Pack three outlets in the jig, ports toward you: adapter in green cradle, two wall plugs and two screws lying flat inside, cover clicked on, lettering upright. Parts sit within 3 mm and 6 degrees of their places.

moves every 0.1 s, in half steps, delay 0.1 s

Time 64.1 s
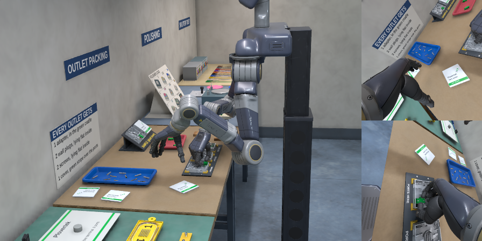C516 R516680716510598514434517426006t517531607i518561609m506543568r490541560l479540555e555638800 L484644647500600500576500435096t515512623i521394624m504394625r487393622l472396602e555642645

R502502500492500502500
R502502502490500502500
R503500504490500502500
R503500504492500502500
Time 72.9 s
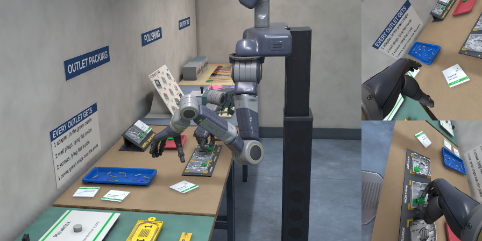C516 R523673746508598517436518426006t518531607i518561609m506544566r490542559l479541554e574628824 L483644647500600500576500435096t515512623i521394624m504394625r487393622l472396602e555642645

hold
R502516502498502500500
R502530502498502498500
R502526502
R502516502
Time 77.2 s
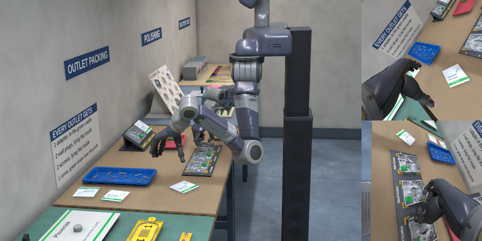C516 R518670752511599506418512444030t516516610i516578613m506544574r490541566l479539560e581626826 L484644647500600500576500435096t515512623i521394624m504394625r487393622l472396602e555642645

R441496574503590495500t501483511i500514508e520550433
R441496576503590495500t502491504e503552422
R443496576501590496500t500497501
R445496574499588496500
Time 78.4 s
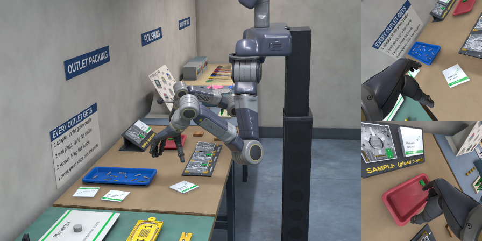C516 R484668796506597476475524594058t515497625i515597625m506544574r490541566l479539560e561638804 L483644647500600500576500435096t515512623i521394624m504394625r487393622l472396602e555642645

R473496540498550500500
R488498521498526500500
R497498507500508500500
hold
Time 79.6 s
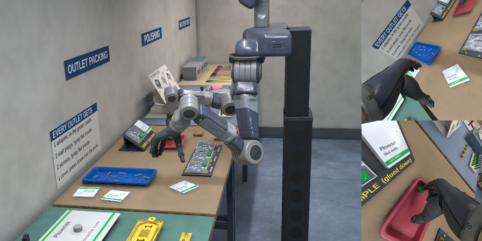C516 R479675803499597474504526596059t515497625i515597625m506544574r490541566l479539560e554636804 L484644647500600500576500435096t515512623i521394624m504394625r487393622l472396602e555642645

R500500480
R500498480
R501496484500500500500t500503500i500495500
R502484489510500500500t500508498i500488493
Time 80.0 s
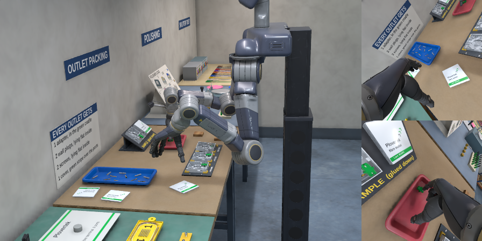C516 R478675799499597474504526597058t515497625i515597625m506544574r490541566l479539560e553637803 L484644647500600500576500435096t515512623i521394624m504394625r487393622l472396602e555642645

R503472493524500499500t500511492i500488490
R501474494533500500500t500512487i501487484e474488503
R501484494535500499500t501511484i502489488
R502494498522500500500t501511489i501490493
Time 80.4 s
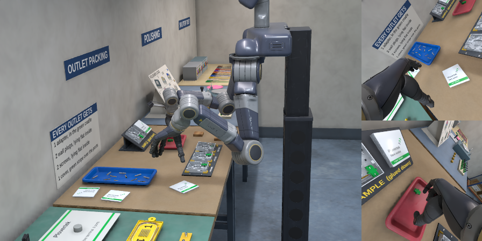C516 R478671798499600493504507600035t515511615i516579611m506544574r490541566l479539560e549635803 L484644647500600500576500435096t515512623i521394624m504394625r487393622l472396602e555642645

R502498500508500500500t501512494i501491498
Rt501510498i501495500
Rt500503499i500496500
Rt500499500
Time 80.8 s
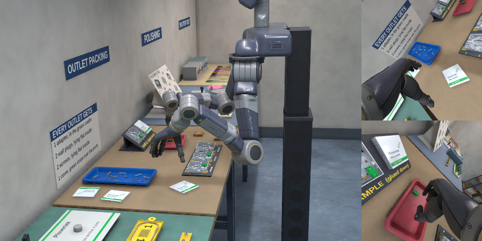C516 R478671798499600500504500600016t517525606i517569608m506544574r490541566l479539560e548635802 L484644647500600500576500435096t515512623i521394624m504394625r487393622l472396602e555642645

Rt500499500i500499500
Rt500501500
R502500508500490500500i500497499m500500499r500500499l500500499
R502502522500472498500t501504500i501497500m499500500r499500500l501500500
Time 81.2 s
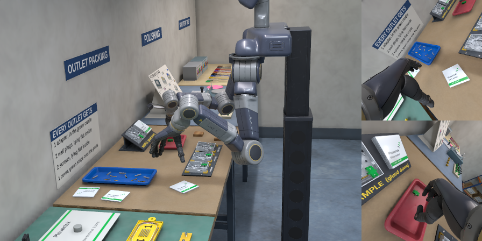C516 R478671798499600500503500600016t517524606i517568608m506544574r490541566l479539560e548635802 L484644647500600500576500435096t515512623i521394624m504394625r487393622l472396602e555642645

R503502536500454500500t500501500i500499500m499500500l501500500
R503504546500442500500t500503499i500498499m500500498r500500498l500500498e567508532
R504502544500444500500t500499500i500499500m500500501r500500501l500500501e565504528
R504502534500456500500t500502500i500497500m500500499r500500499l500500499e552504518
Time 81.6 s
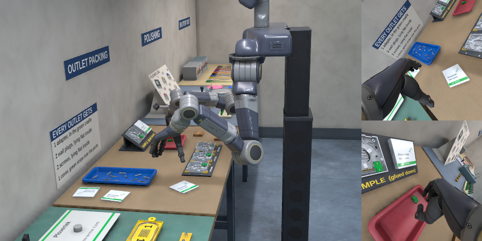C516 R479671806500600500468500595012t517527606i518565607m506543573r490540565l479539558e558636807 L484644647500600500576500435096t515512623i521394624m504394625r487393622l472396602e555642645

R502502520500472502500i500500501m500500501r500500501l500500501e532502510
R500500508500488502500i500499500e513500504
Ri500501500r500500501
hold
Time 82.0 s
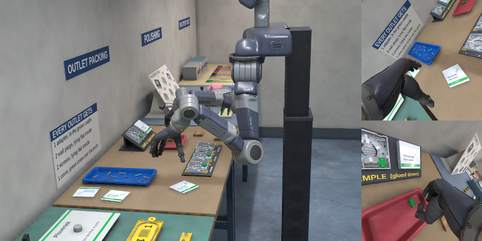C516 R479672810500600500452500588010t517529606i518565608m506543574r490540566l478539559e566637810 L483644647500600500576500435096t515512623i521394624m504394625r487393622l472396602e555642645

hold
R500520498500504500500m500500501
R495542495500508500500
R495546497
R498538498500502500500
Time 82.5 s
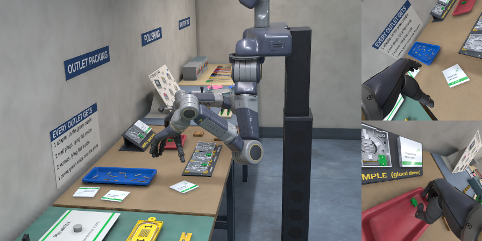C516 R478678809500600500455500589010t517529606i518565608m506543574r490540566l478539559e565638808 L484644647500600500576500435096t515512623i521394624m504394625r487393622l472396602e555642645

R502526500
R504516499
R502508500
hold
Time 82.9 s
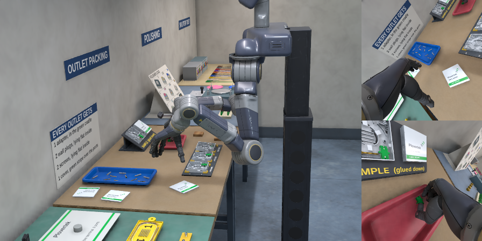C516 R478683809500600500455500589010t517529606i518565608m506543574r490540566l478539559e566638806 L484644647500600500576500435096t515512623i521394624m504394625r487393622l472396602e555642645

hold
Rt500504500i500496500
Ri500495500
Rt501504500
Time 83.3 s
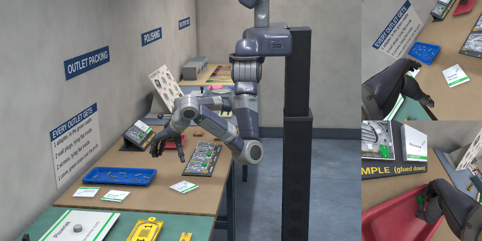C516 R477683809500600500455500589008t517531606i518563608m506543574r490540566l478539559e566639806 L484644647500600500576500435096t515512623i521394624m504394625r487393622l472396602e555642645

Ri501495500
Rt500499499i500498499
Rt500501499i500497498m500500497r500500497l501500498
hold
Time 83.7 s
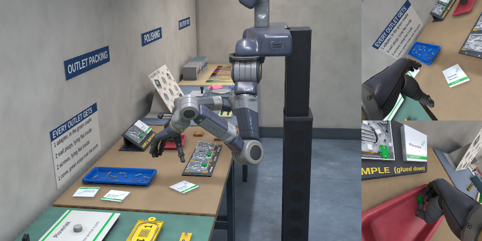C516 R477683809500600500455500589006t517531606i518561608m506543574r490540565l479539559e566639806 L484644647500600500576500435096t515512623i521394624m504394625r487393622l472396602e555642645

Rt501504499i501497499m500500497r500500497l501500497
Rt500503499m500500497r500500497
Rm500500497l500500498
Rm500500497r500501497l500501498
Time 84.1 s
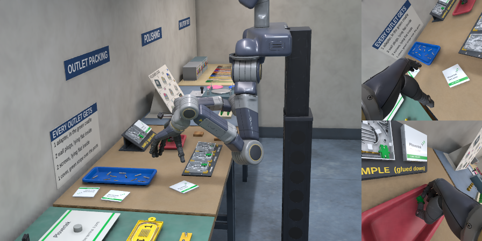C516 R477683809500600500455500589006t518532607i518561608m506543570r490540562l479539556e566639806 L484644647500600500576500435096t515512623i521394624m504394625r487393622l472396602e555642645

R502498502t500502499m500501498
R502490502r500501499
R502480500
R502468500e490492514
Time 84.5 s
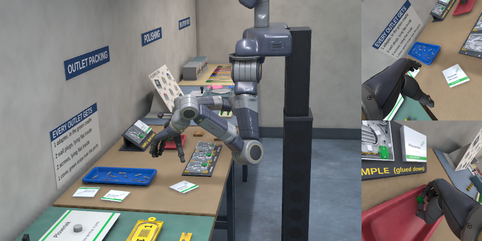C516 R478682809500600500455500589006t517532607i518561608m506544567r490541560l479540554e566638806 L484644647500600500576500435096t515512623i521394624m504394625r487393622l472396602e555642645

R502464500
R502476502
hold
hold
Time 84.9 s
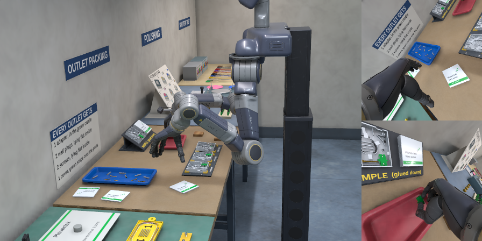C516 R478676809500600500455500589006t517532607i518561608m506544567r490541560l479540554e564637809 L484644647500600500576500435096t515512623i521394624m504394625r487393622l472396602e555642645

hold
Re498504492
Re501512475
Re505518464
R502498500e505518460
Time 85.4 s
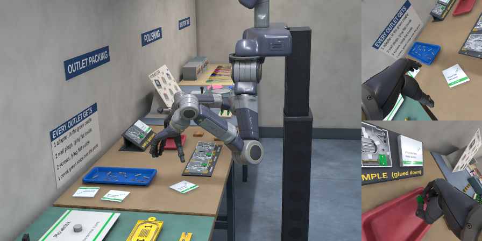C516 R478676809500600500455500589006t517532607i518561608m506544567r490541560l479540554e565640804 L484644647500600500576500435096t515512623i521394624m504394625r487393622l472396602e555642645

Re503516463
R513492493502502500500
R529480482504504497500
R555480467505504495500
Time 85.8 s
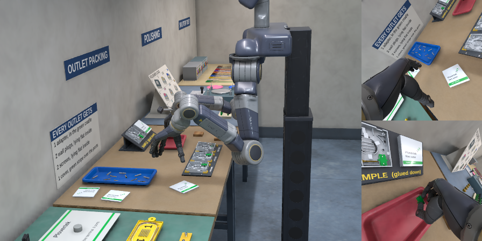C516 R478676808501600500456500590006t517532607i518561608m506544567r490541560l479540554e566642799 L484644647500600500576500435096t515512623i521394624m504394625r487393622l472396602e555642645

R582490450506506491500
R596500439506508489500
R600502438508506486500
R600500438508506486500
